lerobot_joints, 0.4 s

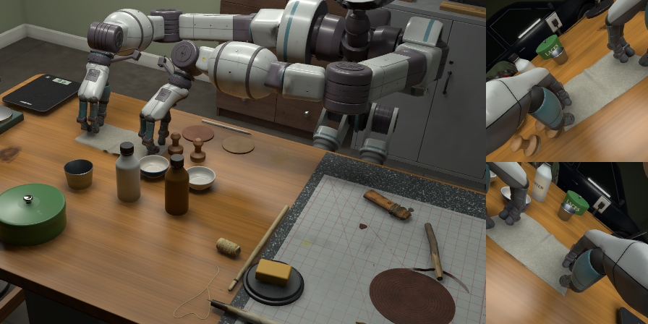R joints 21 80 26 105 81 -66 4, 655 -608 936, 3 1 -100, 99 12 3, 20, tips 21 38 153, 30 78 155, 6 78 155. L joints 132 -12 -93 84 60 -84 89, 660 -405 937, 2 0 -100, -98 17 -2, 20, tips 21 -38 154, 30 -78 154, 6 -78 155. Torso joints 315. Camera 1947 360 1840, -78 -31 -54, -40 91 6
{"right_j1.pos": 21.0, "right_j2.pos": 79.8, "right_j3.pos": 26.4, "right_j4.pos": 104.6, "right_j5.pos": 81.1, "right_j6.pos": -65.8, "right_j7.pos": 3.7, "right_grip.pos": 17, "right_thumb_x.pos": 21.2, "right_thumb_y.pos": 37.6, "right_thumb_z.pos": 153.4, "right_index_x.pos": 29.7, "right_index_y.pos": 77.9, "right_index_z.pos": 154.6, "right_middle_x.pos": 6.0, "right_middle_y.pos": 78.0, "right_middle_z.pos": 154.5, "left_j1.pos": 132.2, "left_j2.pos": -11.9, "left_j3.pos": -93.1, "left_j4.pos": 83.8, "left_j5.pos": 59.6, "left_j6.pos": -84.2, "left_j7.pos": 88.5, "left_grip.pos": 17, "left_thumb_x.pos": 21.2, "left_thumb_y.pos": -37.7, "left_thumb_z.pos": 153.5, "left_index_x.pos": 29.8, "left_index_y.pos": -77.9, "left_index_z.pos": 154.5, "left_middle_x.pos": 5.9, "left_middle_y.pos": -78.0, "left_middle_z.pos": 154.5, "t1.pos": 315.3}

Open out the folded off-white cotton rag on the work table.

{"right_j1.pos": 20.7, "right_j2.pos": 78.4, "right_j3.pos": 27.9, "right_j4.pos": 105.1, "right_j5.pos": 80.4, "right_j6.pos": -67.2, "right_j7.pos": 3.2, "right_grip.pos": 38, "right_thumb_x.pos": 21.0, "right_thumb_y.pos": 21.7, "right_thumb_z.pos": 153.4, "right_index_x.pos": 29.7, "right_index_y.pos": 87.6, "right_index_z.pos": 154.6, "right_middle_x.pos": 6.0, "right_middle_y.pos": 87.8, "right_middle_z.pos": 154.5, "left_j1.pos": 132.1, "left_j2.pos": -11.7, "left_j3.pos": -93.1, "left_j4.pos": 84.8, "left_j5.pos": 59.5, "left_j6.pos": -84.7, "left_j7.pos": 89.2, "left_grip.pos": 38, "left_thumb_x.pos": 21.0, "left_thumb_y.pos": -20.9, "left_thumb_z.pos": 153.3, "left_index_x.pos": 29.8, "left_index_y.pos": -87.0, "left_index_z.pos": 154.4, "left_middle_x.pos": 5.9, "left_middle_y.pos": -87.1, "left_middle_z.pos": 154.5, "t1.pos": 315.2}
